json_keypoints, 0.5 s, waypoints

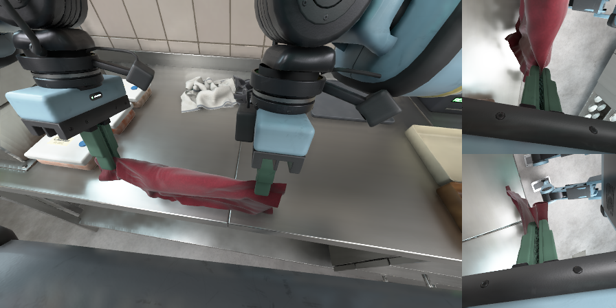R 318 -28 168, -30 2 -95, -95 5 30, 3. L 339 222 167, -30 2 -95, -95 7 30, 3. Base. Head 6 53. Camera 198 7 393, 60 6 -79, 10 -100 0
{"right": {"points": [354.2, -30.6, 282.3, 329.4, -28.5, 164.3, 307.4, -27.3, 171.3]}, "left": {"points": [374.3, 219.6, 281.4, 327.7, 222.8, 170.3, 349.3, 221.2, 163.5]}, "base": [0.0, 0.0, 0.000], "head": [0.098, 0.918]}

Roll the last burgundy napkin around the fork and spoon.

{"right": {"points": [305.8, -27.4, 254.6, 270.8, -25.4, 139.4, 252.0, -24.3, 146.9]}, "left": {"points": [326.4, 223.9, 254.4, 272.2, 227.1, 146.9, 292.0, 225.6, 138.9]}, "head": [0.096, 0.918]}
